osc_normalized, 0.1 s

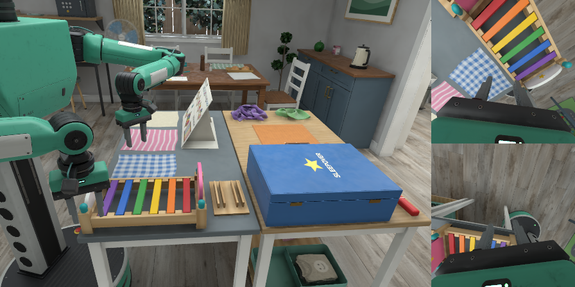R 497 -336 234, 0 -1 -100, -77 -64 1, 43. L 430 37 231, 0 1 -100, -51 -86 -1, 49. Base. Camera 872 -750 688, -17 87 -47, 98 21 4

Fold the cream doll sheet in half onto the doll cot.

[-0.021, 0.110, -0.005, -0.001, -0.001, 0.100, 0.22, 0.080, 0.014, 0.000, 0.000, 0.002, 0.100, 0.11, 0.000, 0.000, 0.000]
